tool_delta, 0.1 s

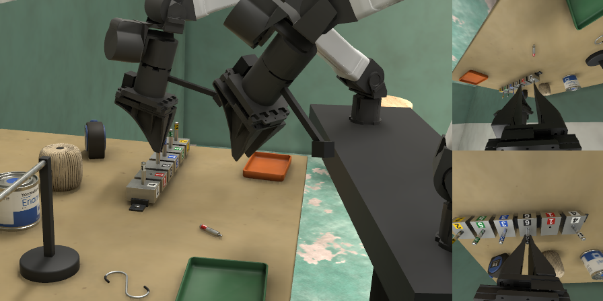R -107 393 1171, -23 97 4, -30 -3 -95, 7. L 40 321 945, -45 78 43, -69 0 -72, 24. Camera 461, 1 32 95, 100 -4 0

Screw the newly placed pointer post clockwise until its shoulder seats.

R500501500509500549493 L500500500500500500500
